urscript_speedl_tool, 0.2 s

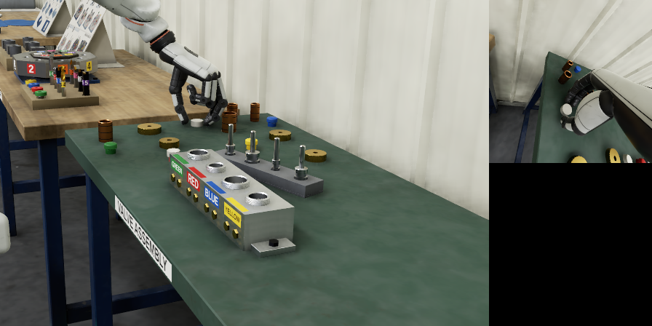R -106 402 1600, 0 100 0, 100 0 2, 36, tips 21 37 176, 33 95 178, 9 94 178, -14 57 94, -30 55 85. Base. Camera 1275, 1 31 95, 100 -3 0

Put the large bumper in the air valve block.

speedl(in_tool([0.000, 0.000, 0.000, 0.00, 0.00, 0.00]), a=5)
rq_move(199)
set_thumb([0.000, 0.009, 0.000])
set_index([0.000, -0.015, 0.000])
set_middle([0.000, -0.015, 0.000])
set_ring([0.000, 0.000, 0.000])
set_little([0.000, 0.000, 0.000])
set_base([0.000, 0.000, 0.00])
